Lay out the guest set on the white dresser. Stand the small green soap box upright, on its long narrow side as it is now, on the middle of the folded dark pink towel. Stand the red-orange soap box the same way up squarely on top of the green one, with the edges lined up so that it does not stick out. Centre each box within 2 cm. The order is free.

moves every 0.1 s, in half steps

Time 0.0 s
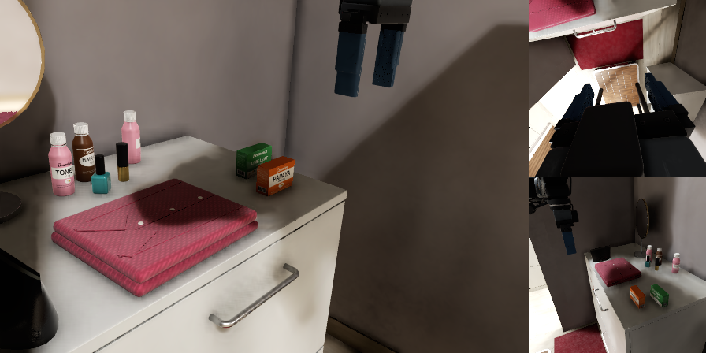C522 R540527396501600500563500578094e501475314

R502498499
R497502511501500502500
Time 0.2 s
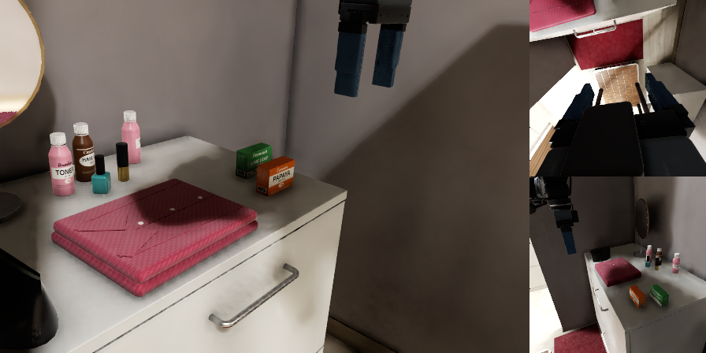C522 R540527396500600500563500578094e501475314

R490512528504500505500
R480522550507500508500
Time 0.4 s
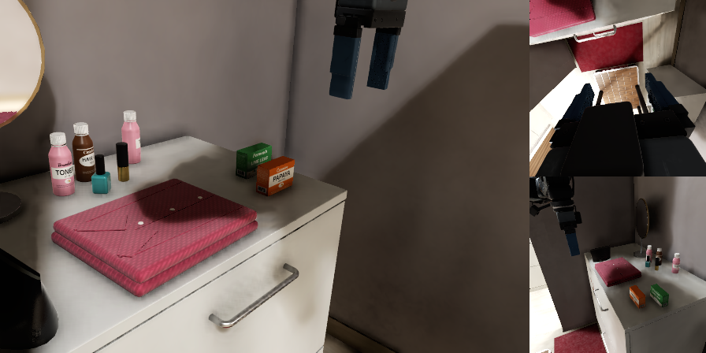C522 R538529399498600501563500578094e501475316

R470532570510500512500
R465538584510500512500
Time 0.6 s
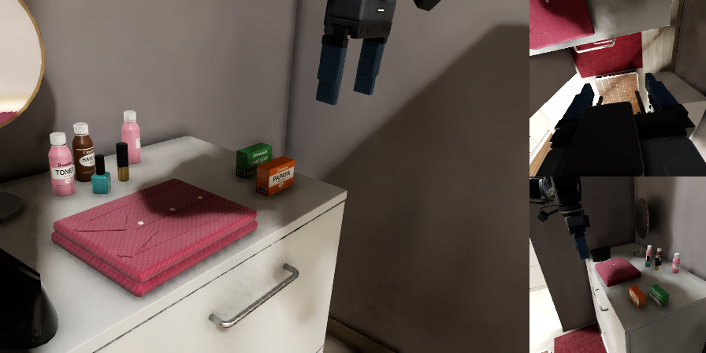C522 R535533407494600505563500578094e501476321

R463542589510500512500
R461542592510500513500e511524562
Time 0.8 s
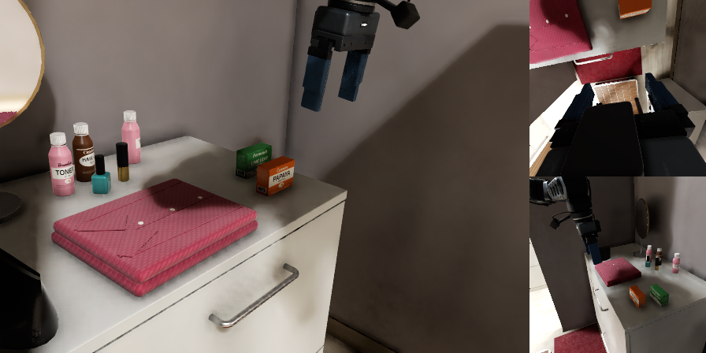C522 R531538417491599508563500578094e502478327

R461542592510500513500e513524563
R461542592510500513500e515522562
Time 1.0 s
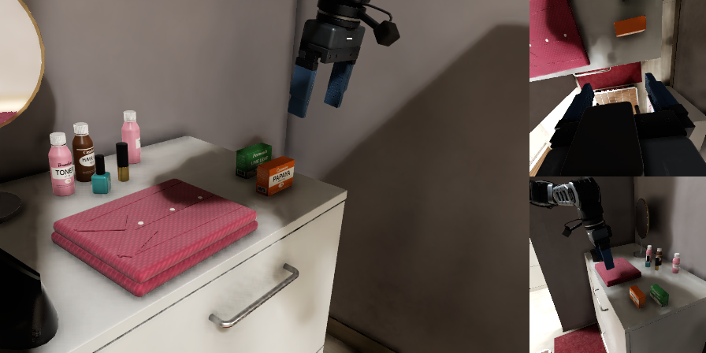C522 R526543426486598511563500578094e503480333

R460540592510500513500e518518564
R461542592510500513500
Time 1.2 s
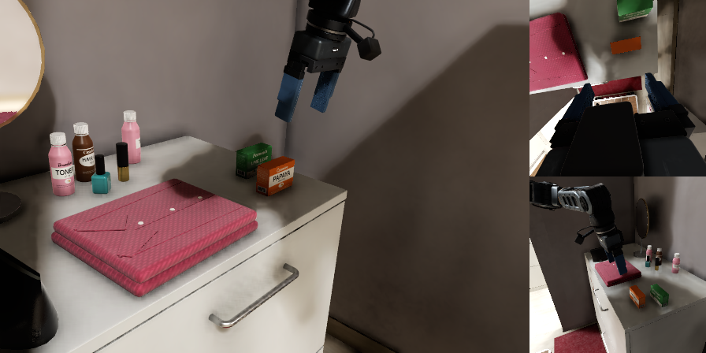C522 R522547436482597514563500578094e505482340

R463542591510500512500
R461542592510500512500
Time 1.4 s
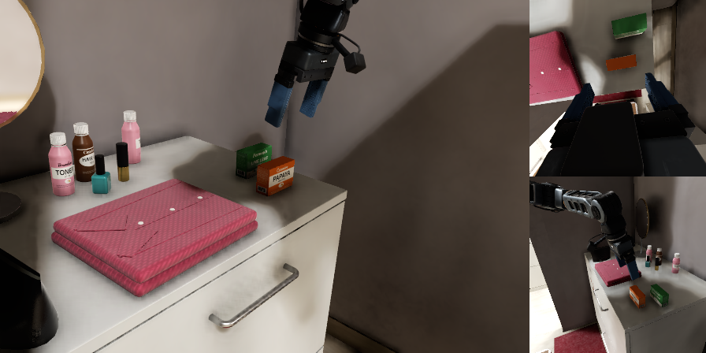C522 R519551443479597516563500578094e507484347

R461540592512498513500
R464536587512500513500
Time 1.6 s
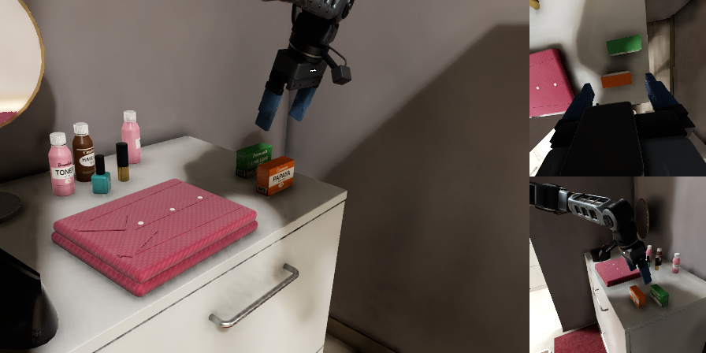C522 R514557455474594520562500578094e510485354

R469532577510500513500e531522553
R474524558510500512500
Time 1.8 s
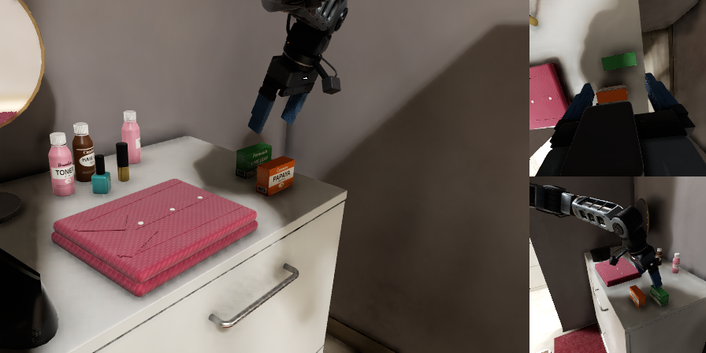C522 R511560462470593523562500578094e513487360

R483516541507500510500
R490506522506500506500
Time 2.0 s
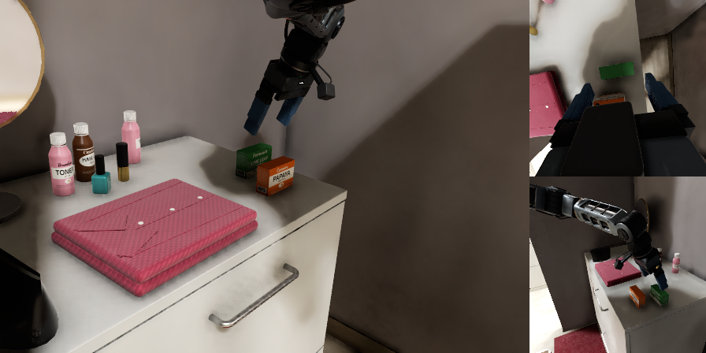C522 R510562466468591525562501578094e515489363

R497500509
hold
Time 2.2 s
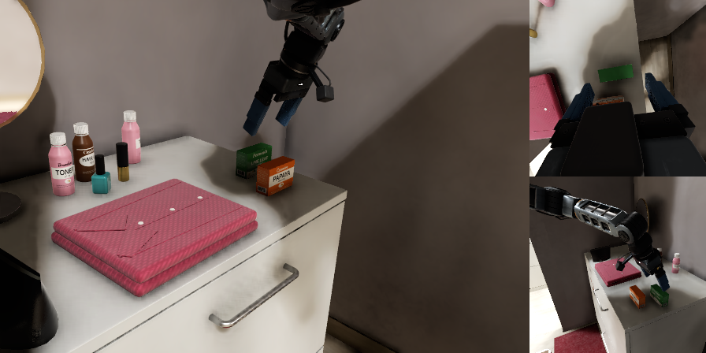C522 R509562466467591526562500578094e516489364

hold
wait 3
R503492497
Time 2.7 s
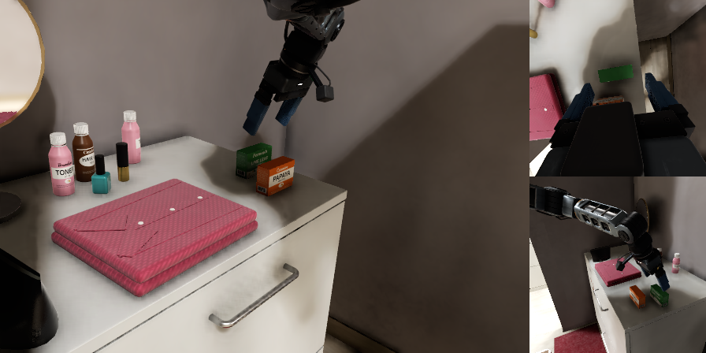C522 R509562467467591526562500578094e516489364

hold
hold
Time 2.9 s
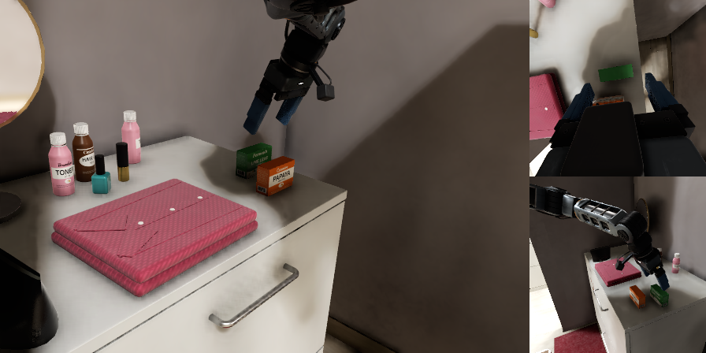C522 R509562466467591526562500578094e515489363

hold
R496512501
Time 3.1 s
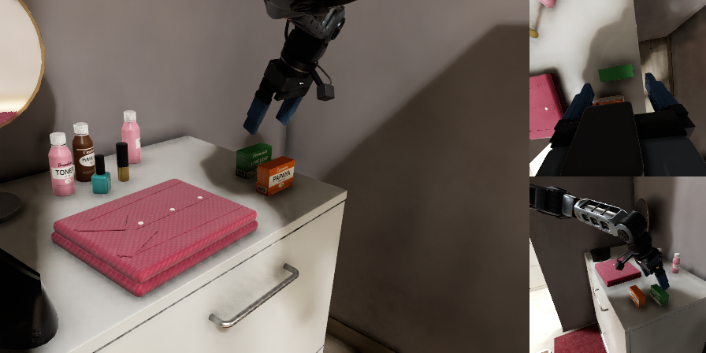C522 R509562466467591526562500578094e515489363

R491528505
R487540506
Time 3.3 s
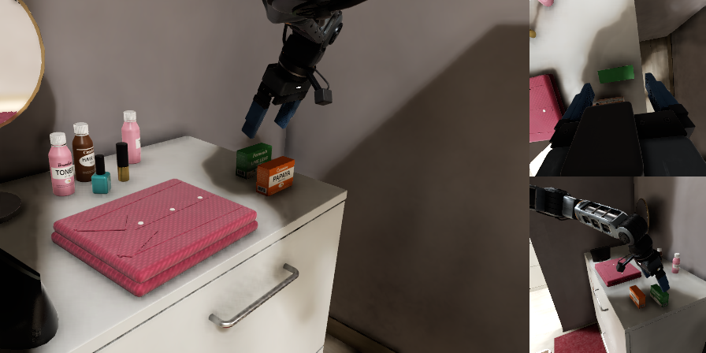C522 R508565467467591526562500578094e516490364

R488544508
R488546508
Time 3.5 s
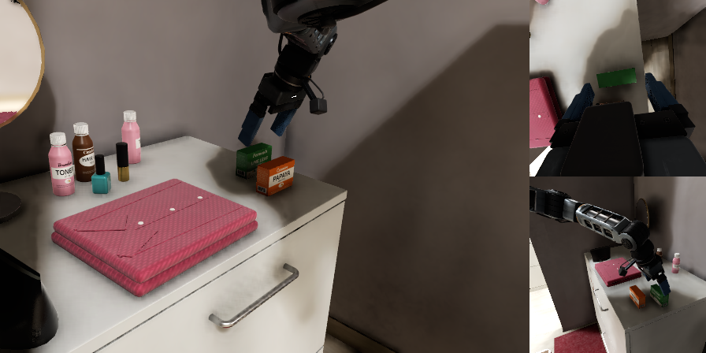C522 R507570468467591526562500578094e518492365

R488548508
R490542507
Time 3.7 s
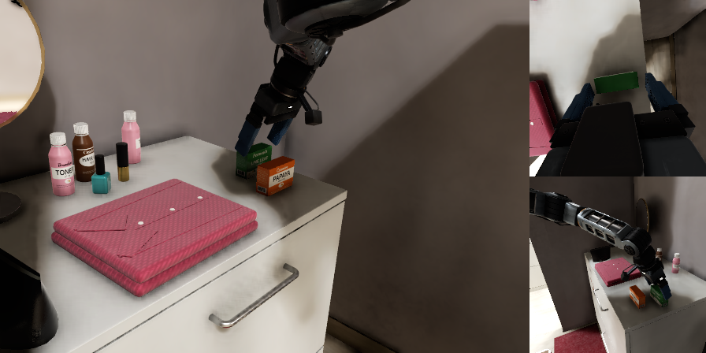C522 R505575469467591526562500578094e520494367

R494540506
R493530504
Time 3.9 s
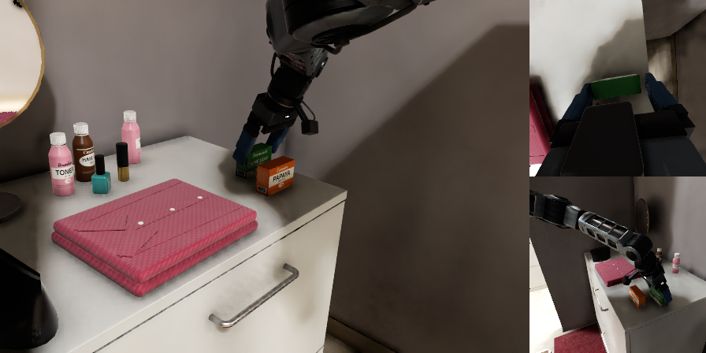C522 R504580469467591526562500578094e522497369

R495518504
R498508501
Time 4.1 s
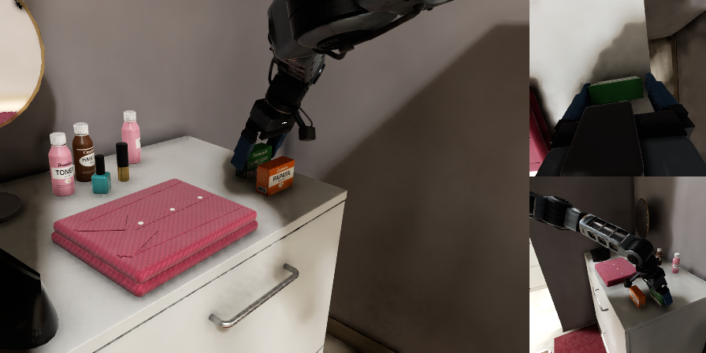C522 R504582470467591526562500578094e523498370

hold
R502496499
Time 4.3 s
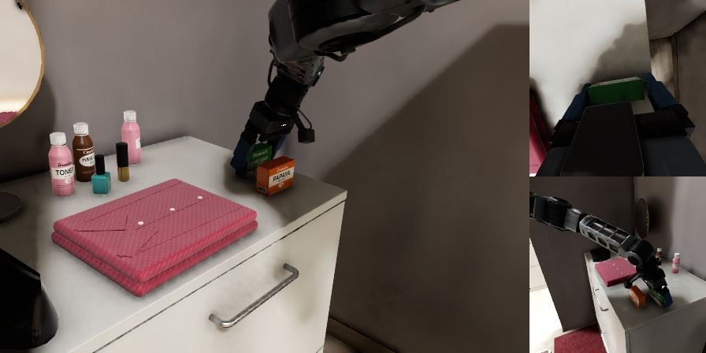C522 R503583470467591526562500578094e523498370

R502494499500500500480
hold
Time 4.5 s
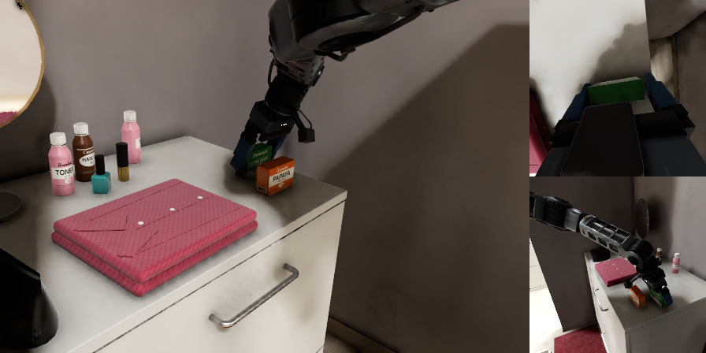C522 R503583470467591526562500578094e523498370

R502496499
hold
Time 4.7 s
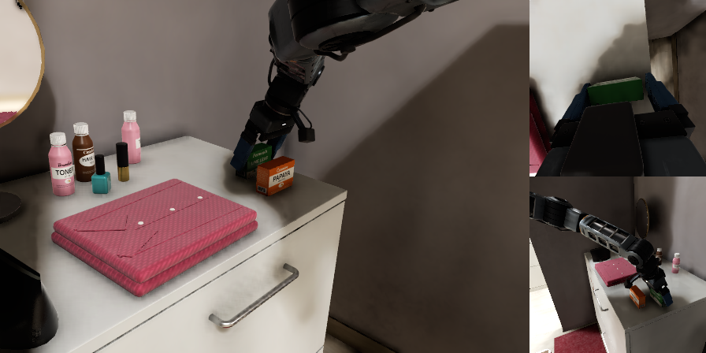C522 R503583470467591526562500578092e523498370

hold
hold
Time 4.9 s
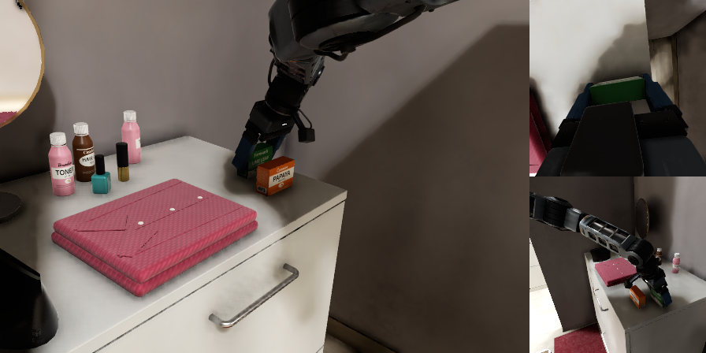C522 R503583470467591526562500578084e523498370

hold
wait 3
R503482497
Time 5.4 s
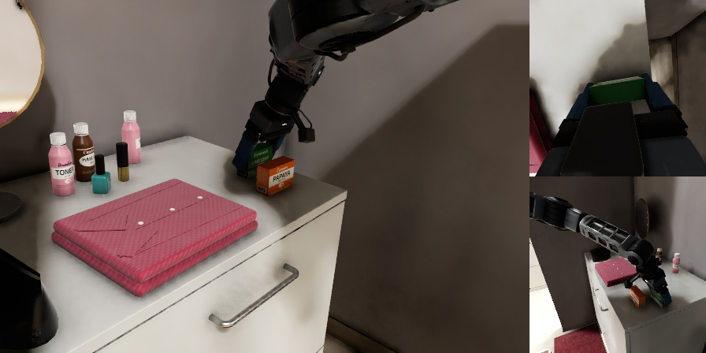C522 R503583470467591526562500578084e523498370

R506466492e487494485
R502450480501490502500
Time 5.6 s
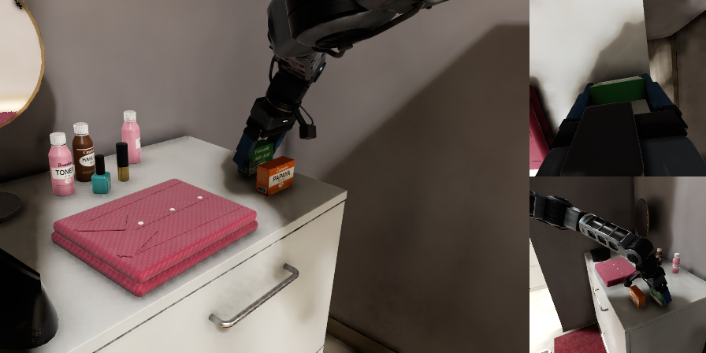C522 R504580470467591526562500578084e522497369

R498444467500478500500
R490446453500468500500
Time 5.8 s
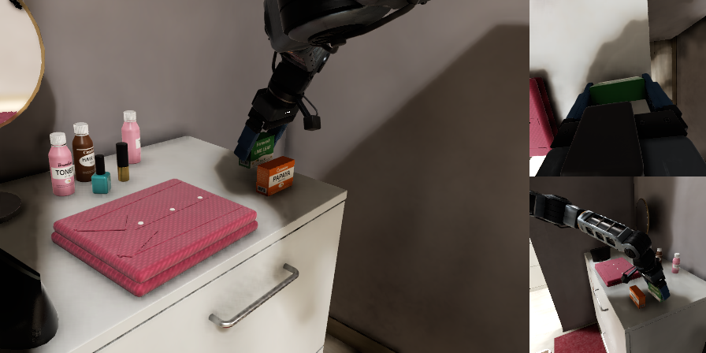C522 R504576468466591525558500581084e519495366

R480458441500462500500
R473474433500460500500
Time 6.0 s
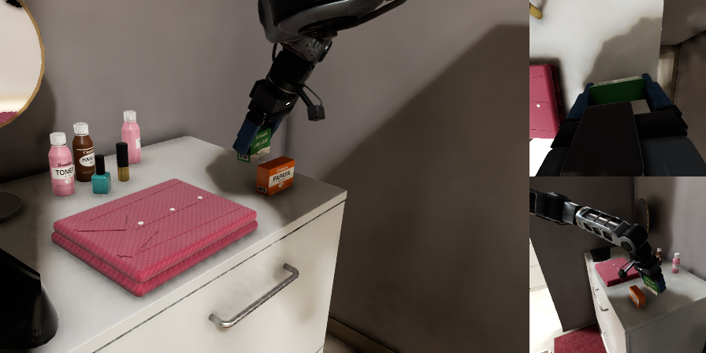C522 R502571462463591521548500588084e517494362

R468482430500462500500
R466488431500462500500
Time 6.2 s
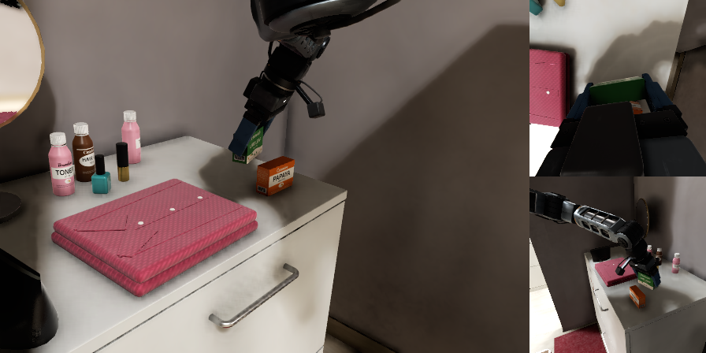C522 R498569454460591514532500595084e514493358

R466492431498460501500
R468494430498460501500e491512463
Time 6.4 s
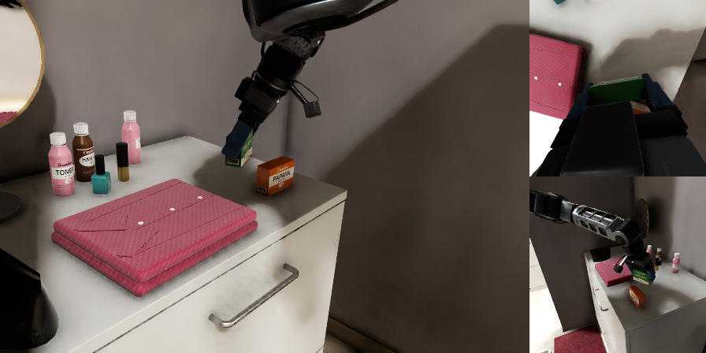C522 R496568448459591510522499597084e513494354

R467492428500462500500
R468492430500462500500
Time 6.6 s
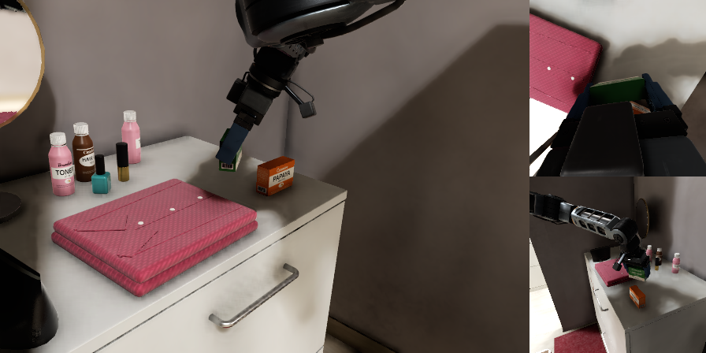C522 R491568439458591502505500600084e512495350

R468492430500462500500
R468492430498462501500
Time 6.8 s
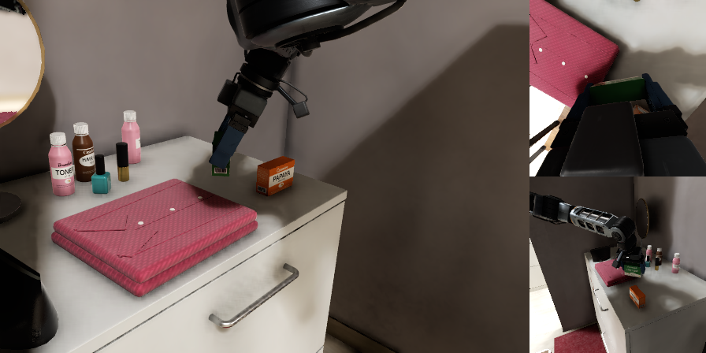C522 R488567432458591496491500600084e511495346

R468492430498462501500
R470492432500462500500e495510464
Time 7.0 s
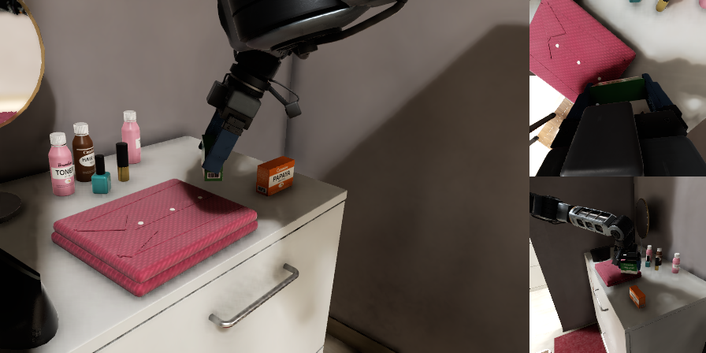C522 R484567425459591490477500597084e510496342

R470492430500462500500e496512461
R470492430500462500500e497510463
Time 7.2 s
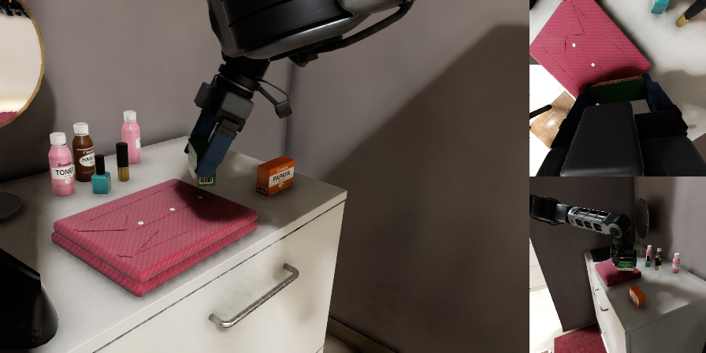C522 R480566418461591485464500593084e509497338

R470492432500462500500
R470496432500462500500
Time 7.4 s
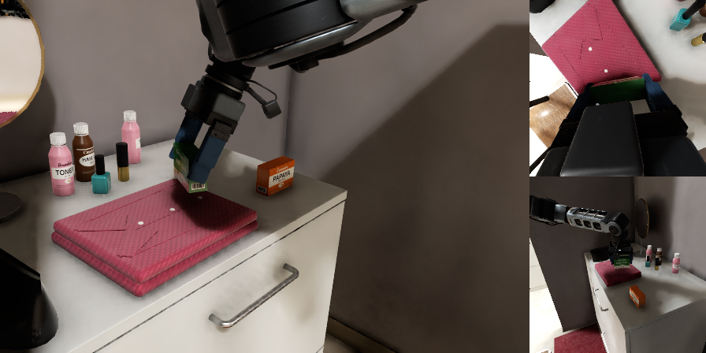C522 R478566412463591481455500589084e509498334

R470500432498462501500
R475508441498462501500
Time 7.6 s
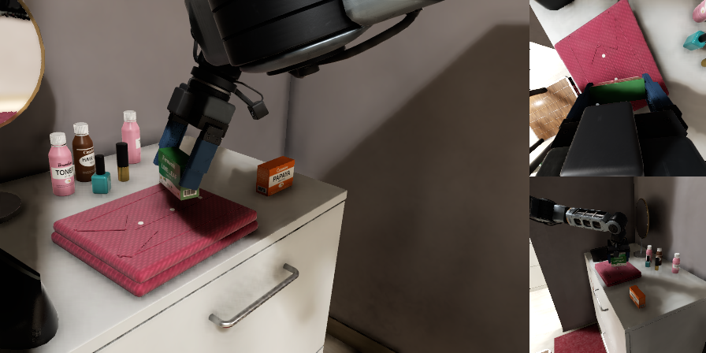C522 R474566404467591475440500580084e508498331

R481512452500462500500
R491516471501468502500
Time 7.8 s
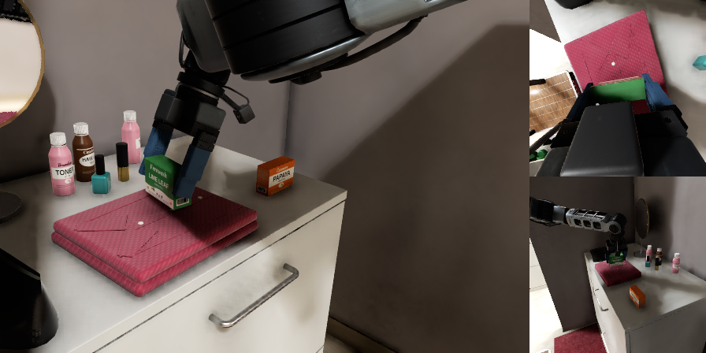C522 R472568400469591471432500573084e509499329

R497514484501476502500
R503508495500486500500
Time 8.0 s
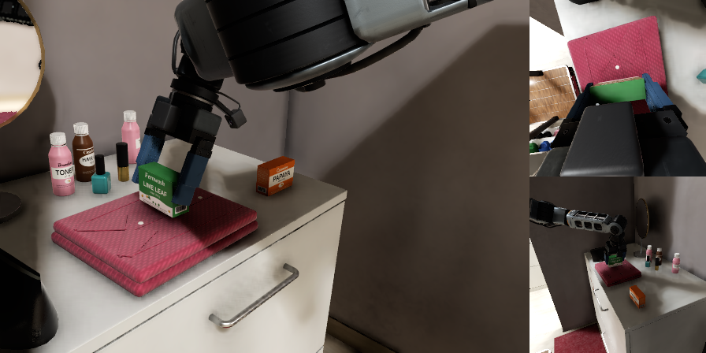C522 R471570397472591468424500565084e509501330

hold
hold
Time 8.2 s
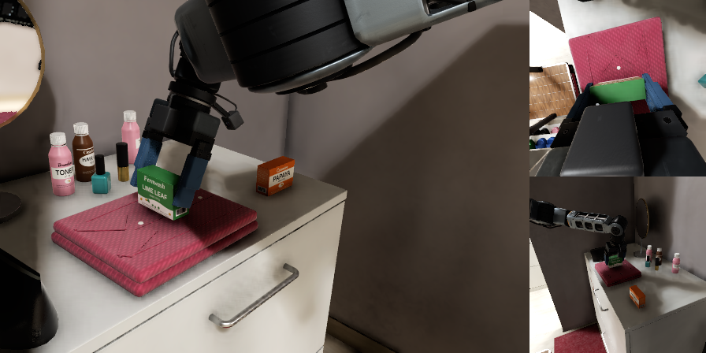C522 R471571397474591467421500562084e510501330

hold
R502496499
hold
R503496501
hold
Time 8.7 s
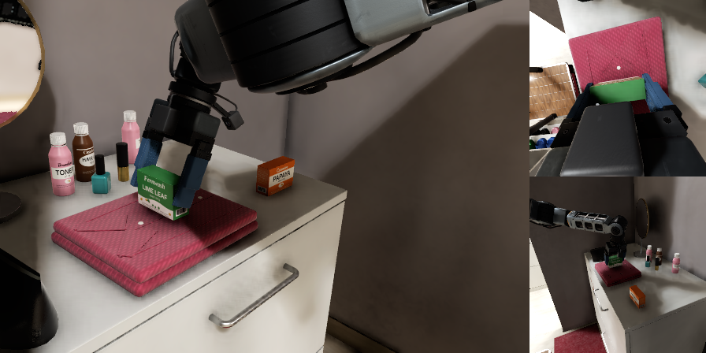C522 R471571397474591467422500562084e510501330

hold
hold
R502498499
